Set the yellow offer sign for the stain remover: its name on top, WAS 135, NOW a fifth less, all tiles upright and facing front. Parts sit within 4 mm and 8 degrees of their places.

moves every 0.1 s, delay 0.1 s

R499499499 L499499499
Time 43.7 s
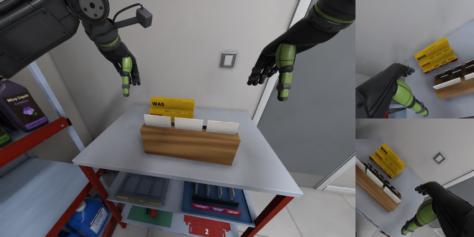C532 R559524326501600500499500600096t515488623i521606624m504606625r487607622l472604602e615515267 L465532352500600499501499400096t515512623i521394624m504394625r487393622l472396602e408519290 E499532

R499497499 L499497499
R499493499e500494500 L500493499e500494500
R500486498e501487500 L500487498e500487500
R500480498e501481500 L500481498e499481500
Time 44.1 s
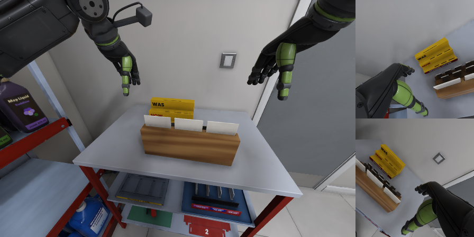C532 R558523326500600500499500600096t515488623i521606624m504606625r487607622l472604602e615515267 L465532352500600499501499400096t515512623i521394624m504394625r487393622l472396602e408520290 E499532

R500476499e500478500 L499476499e500478500
R499472499e498476500 L499472499e503476500
R499475499e498478500 L500474499e502478500
R499478499e500480500 L500477499e501480500
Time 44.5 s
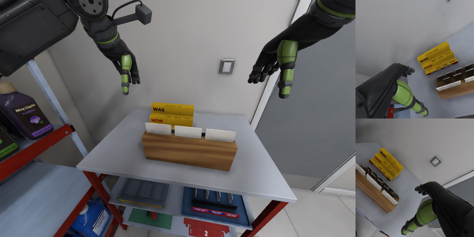C532 R558522326500600500499500600096t515488623i521606624m504606625r487607622l472604602e614514267 L465531352500600499501499400096t515512623i521394624m504394625r487393622l472396602e409518289 E499532

R500479499e500480500 L499479499e500480500
R500480499e501481500 L499480499e499481500
R500480498e501481500 L499480499e499481500
R499479498e500480500 L499479499e500480500
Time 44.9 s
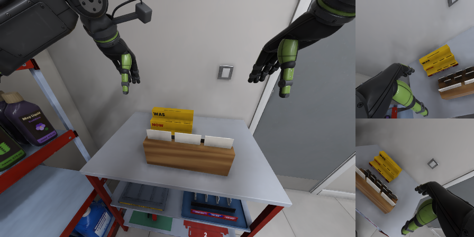C532 R559522326500600500499500600096t515488623i521606624m504606625r487607622l472604602e614515267 L465531352500600499501499400096t515512623i521394624m504394625r487393622l472396602e409520289 E499532

R499478499e500480501 L500479498e500480500
R499479499e500480501 L500479498e500480500
R500479499e500480500 L500479499e500480500
R500479498e500480500 L499479499e500480500
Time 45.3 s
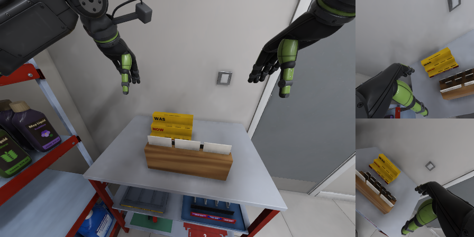C532 R559522326501600500499500600096t515488623i521606624m504606625r487607622l472604602e614514267 L465531352500600499501499400096t515512623i521394624m504394625r487393622l472396602e409518289 E499532

R499479498e500480500 L499479498e500480500
R499480499e500480500 L499480498e499481501
R499483499e501481500 L499482499e499482501
R500487499e503485500 L499487499e498485501
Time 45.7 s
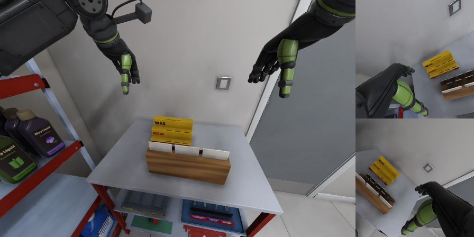C532 R559522326501600500499500600096t515488623i521606624m504606625r487607622l472604602e614514266 L465531352500600499501499400096t515512623i521394624m504394625r487393622l472396602e409519289 E499532

R500493499 L500494499e498492501
hold
R499499498
hold
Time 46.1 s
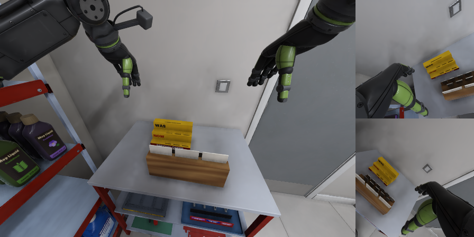C532 R559524326501600500499500600096t515488623i521606624m504606625r487607622l472604602e615515266 L465533352500600499501499400096t515512623i521394624m504394625r487393622l472396602e408520289 E499532

hold
hold
B500500497
B501501489
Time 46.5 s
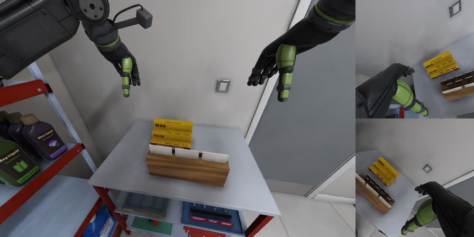C532 R559524325501600500499500600096t515488623i521606624m504606625r487607622l472604602e615515266 L465533352500600499501499400096t515512623i521394624m504394625r487393622l472396602e408520289 E499532

B502503479
B503504470
B503505461
B504506453
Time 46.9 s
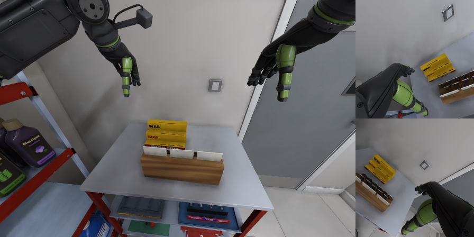C532 R559524326501600500499500600096t515488623i521606624m504606625r487607622l472604602e615515266 L465533352500600499501499400096t515512623i521394624m504394625r487393622l472396602e408520289 E499532

B505507445
L499498498 B505507438
B505508432
B506509427
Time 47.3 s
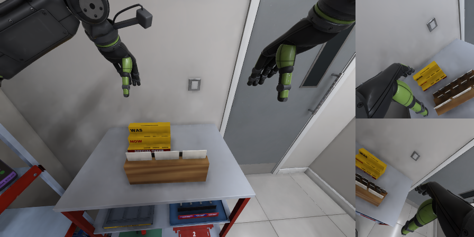C532 R559524326501600500499500600096t515488623i521606624m504606625r487607622l472604602e615515266 L465533352500600499501499400096t515512623i521394624m504394625r487393622l472396602e408519289 E499532

B507509424
B507509421
B507509420
B507510419
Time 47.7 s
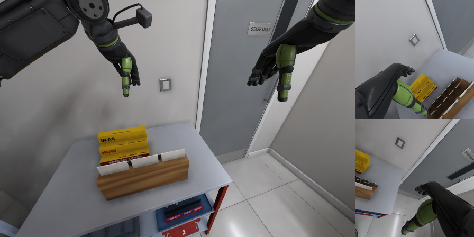C532 R559524326500600500499500600096t515488623i521606624m504606625r487607622l472604602e614515269 L465533352500600499501499400096t515512623i521394624m504394625r487393622l472396602e407519286 E499532

B507510421
B507509423
B507508427
B506508431
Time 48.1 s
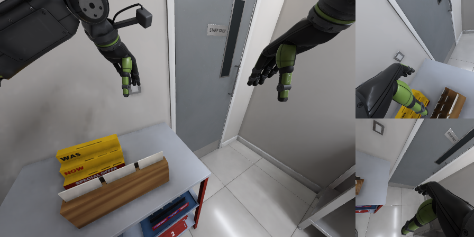C532 R559524325500600500499500600096t515488623i521606624m504606625r487607622l472604602e614515269 L465533352500600499501499400096t515512623i521394624m504394625r487393622l472396602e407519286 E499532

B505508437
B505507443
B504506451
B503505460
